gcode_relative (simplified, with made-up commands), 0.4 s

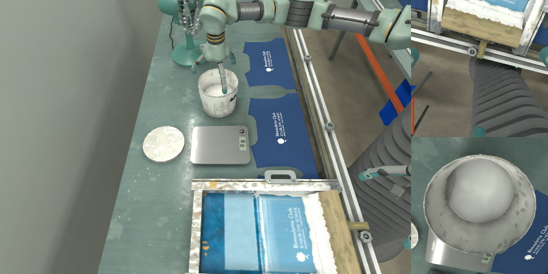R 355 -714 165, 0 0 -100, -53 85 0, 142, tips 0 -93 139, 80 46 139, -80 46 139. L 448 -70 272, 0 0 -100, 0 -100 0, 142, tips 0 82 147, 71 -41 147, -71 -41 147. Camera 830 -204 775, -34 -45 -82, -73 68 -7

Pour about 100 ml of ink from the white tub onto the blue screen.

T1 G91 G1 X0.1 Y-0.5 Z-29.1
T1 M100 (thumb) 0.0 -2.0 0.7
T1 M100 (index) 4.1 2.6 -1.1
T1 M100 (middle) -5.1 2.6 -1.1
